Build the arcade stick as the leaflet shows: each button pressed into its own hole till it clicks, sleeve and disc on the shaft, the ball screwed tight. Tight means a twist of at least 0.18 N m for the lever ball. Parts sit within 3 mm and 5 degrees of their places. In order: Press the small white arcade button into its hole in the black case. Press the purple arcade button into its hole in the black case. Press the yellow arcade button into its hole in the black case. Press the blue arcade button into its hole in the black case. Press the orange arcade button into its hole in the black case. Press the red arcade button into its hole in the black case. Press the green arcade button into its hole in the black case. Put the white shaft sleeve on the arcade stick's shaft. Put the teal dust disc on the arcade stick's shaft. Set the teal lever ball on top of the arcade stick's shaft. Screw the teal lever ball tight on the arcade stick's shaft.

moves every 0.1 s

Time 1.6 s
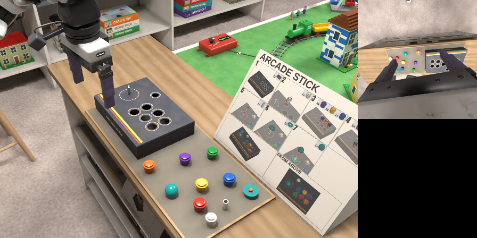C540 R451617407500600500433500574110e387590462

R500500500500500500460
R505504498500500500460
R513511495500501500460
R524520491
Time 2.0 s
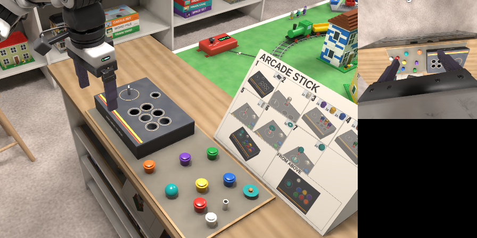C540 R455620405500600500434500575092e389590462

R534528488500502500460
R540534485500502500460
R542536484500503499460
R542536484500503499460
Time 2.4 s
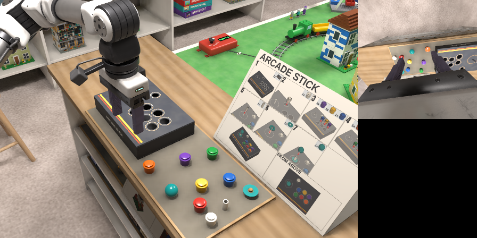C540 R470634399500600500436500577070e404594460

R542536484500503499460
R542537484500503499460
R542537484
R542537484500502499500
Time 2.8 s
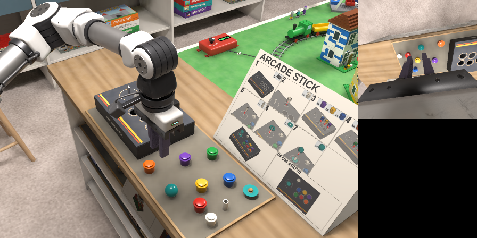C540 R487649392500600500439500579025e419600454

R542537484500503499500
R542538484500503499500
R541538485500503499500
R540538485500503499500
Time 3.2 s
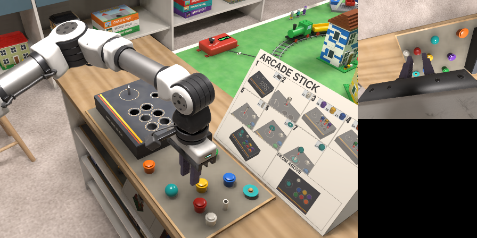C540 R504665386500600500443500582025e433608446

R539539485
R533535488499502500500
R525527491
R515516495500501499500
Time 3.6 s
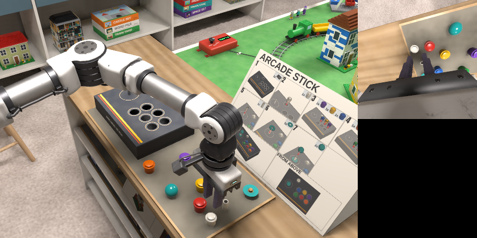C540 R516678381499600500445500583025e443616437

R507507498
hold
R500500500
hold
R499504499
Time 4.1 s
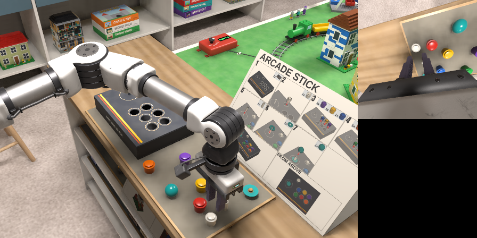C540 R516679380500600500445500583025e444617436

R498509498
R496516497
R495521495
R496521496
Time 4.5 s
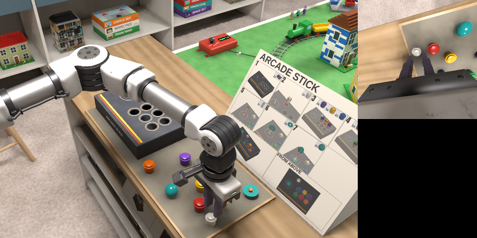C540 R515684379500600500445500583025e444619436

R498517498
R499511500
R500506500
hold
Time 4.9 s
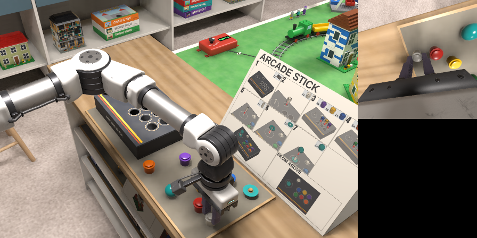C540 R514689379500600500445500583025e445622437

R500502500500500500475
hold
hold
hold
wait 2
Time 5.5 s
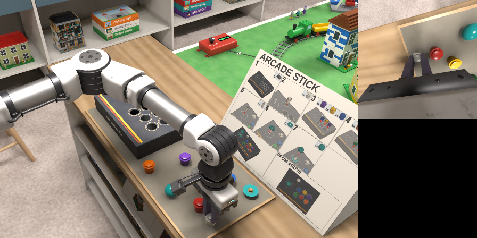C540 R514689379500600500445500583017e445622437

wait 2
R500498500
R500491500
R500480500
R499471503
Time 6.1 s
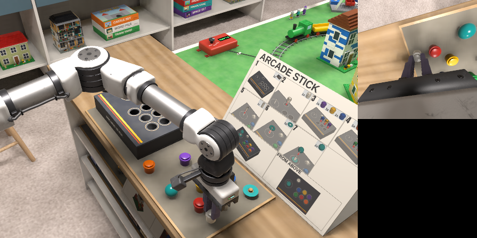C540 R514684379500600500445500583017e444620437

R494466517
R488466533
R484472546
R482478551
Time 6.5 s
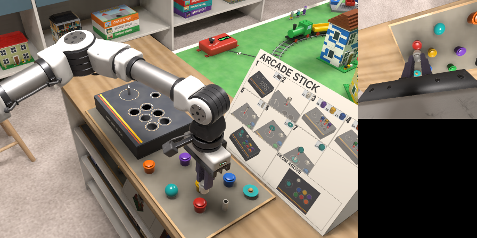C540 R510671393501600500445501583017e437613444

R482484553
R481487554
R481490554
R481491555
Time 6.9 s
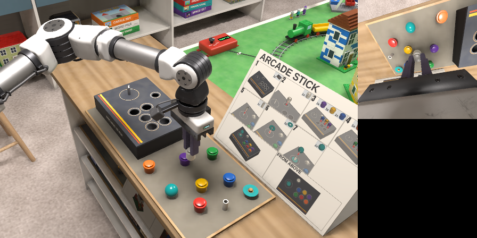C540 R502666415500600500445501583017e423611455

R481493555
R481495555
R481496555
R481497556
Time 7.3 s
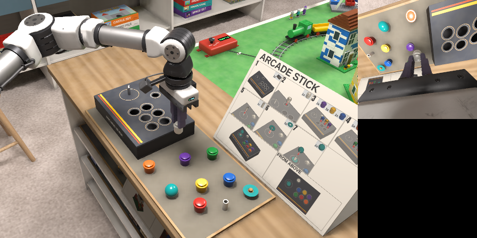C540 R495664438500600500445501583018e409610462

R480499556
R480501555
R481502555
R481504555
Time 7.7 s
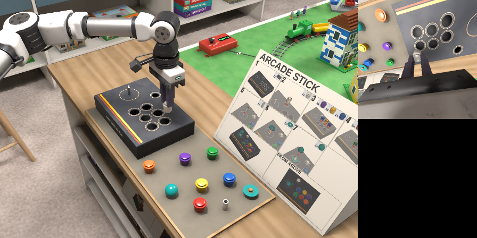C540 R487664461500600499445501583018e398611467

R481507555
R481509555
R482513553
R483516550
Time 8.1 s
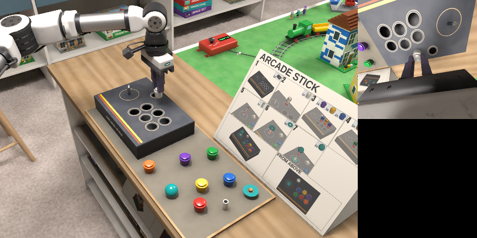C540 R480669483500600499445501583018e391614469

R486517539
R490515527
R495510513
R499504505
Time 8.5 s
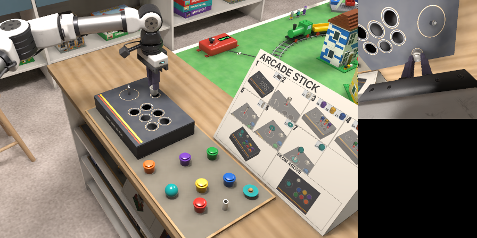C540 R476674493500600500445500583018e389617469

hold
hold
R502503500
R503507500
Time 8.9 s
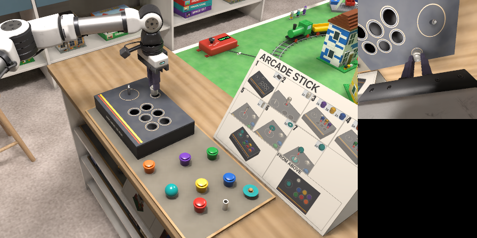C540 R477675493500600500445500583018e389618469

R502512500
R501515500
R500516500
R500514500
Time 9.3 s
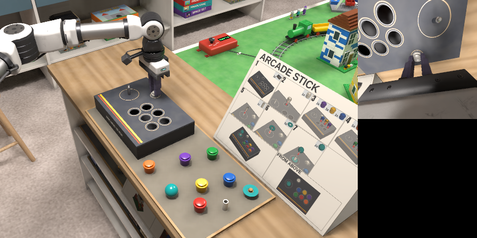C540 R477680493500600500445500583018e389620470

R500508500
hold
R500502500
R500499500
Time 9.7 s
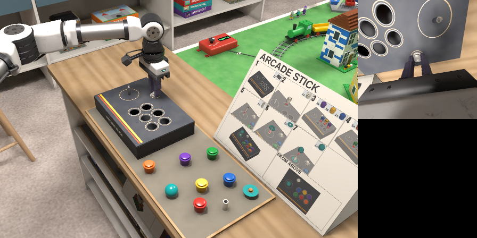C540 R477681493500600500445500583018e389621470

R500498500
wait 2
R500498500500500500514
R500498500500500500513
hold
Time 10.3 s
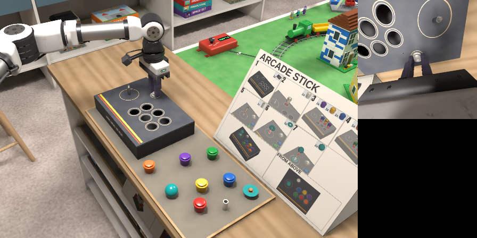C540 R477680493500600500445500583026e389621470

hold
hold
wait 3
R500495500
R500488499
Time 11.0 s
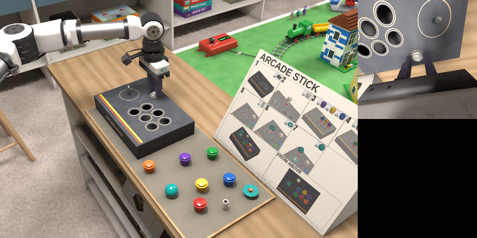C540 R477680493500600500445500583031e389620470

R503480492
R506476483
R512481467
R517489454
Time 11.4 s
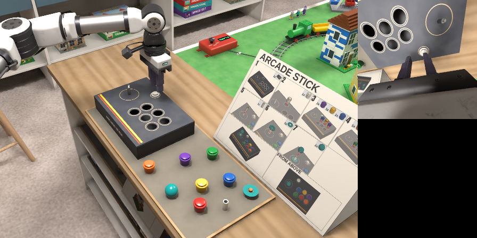C540 R480671486500600500445500583031e390616469

R520499446
R521504445
R521510445
R520512446
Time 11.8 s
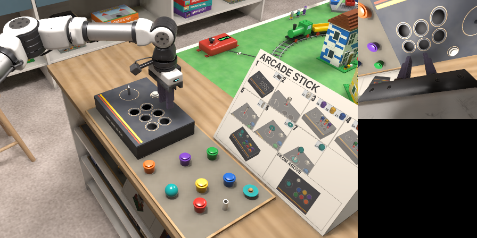C540 R488672464500600500445500583031e397615467

R520514446
R520515447
R520517447
R518518450
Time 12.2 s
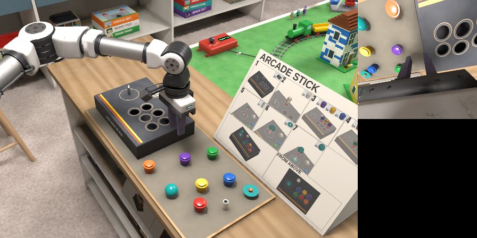C540 R496678441500600500445500583031e407618464

R515517460
R511514473
R505508486
hold
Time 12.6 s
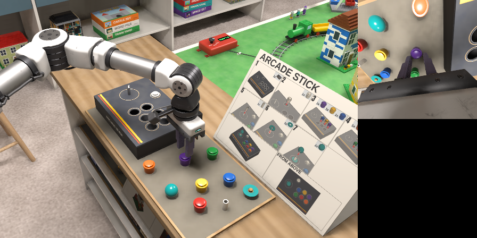C540 R500684429500600500445500583031e415620461

hold
hold
R501505500
R501510499
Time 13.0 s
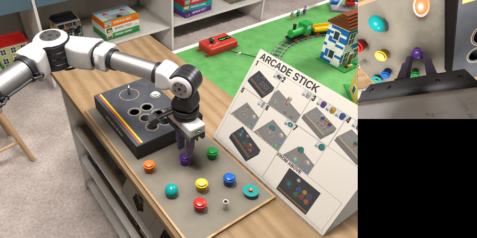C540 R500685429500600500445500583031e415620461

R501512499
R500510500
R500507500
R500504500
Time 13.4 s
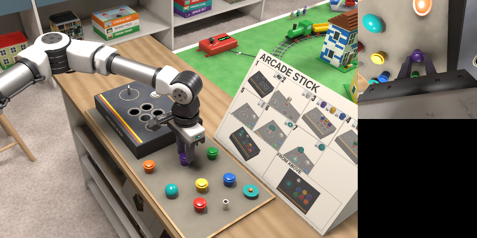C540 R500689429500600500445500583031e415623461

hold
R500501500500499500470
hold
R500501500500500500500
hold
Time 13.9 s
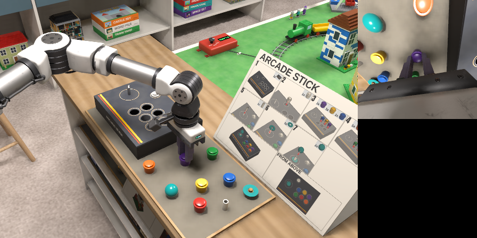C540 R500689429500600500444500583023e415623461

hold
hold
R500496500
R499491501
R498483504
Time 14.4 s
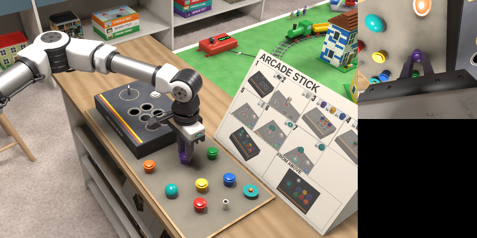C540 R500687429500600500445500583024e415622461

R496477508
R491471518e488489505
R486470528
R482474537
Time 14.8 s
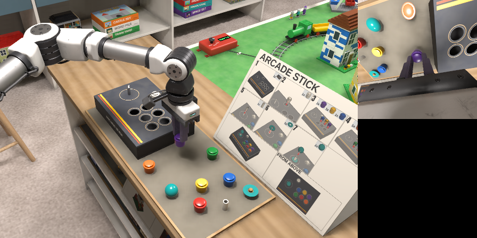C540 R497677436500600500444500583024e410617463

R480482542
R478491544
R479499542
R483504534
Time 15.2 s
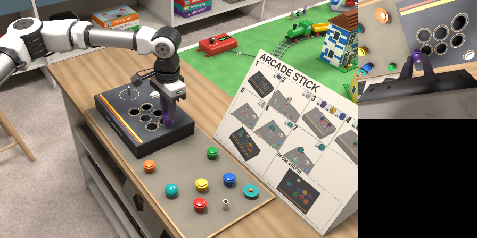C540 R488672455500600500444501583024e399615467

R489506524
R495504512
hold
hold
hold
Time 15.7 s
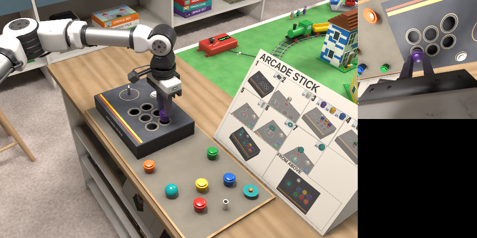C540 R486673459500600500444500583024e395616468

R499504499
R499508499
R499513500
R500515500
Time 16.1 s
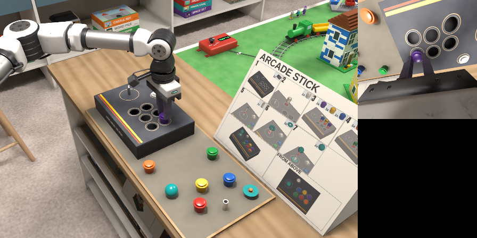C540 R485677459500600500445500583024e395617468

R500516500
R500514500
R500508500
hold
R500502500
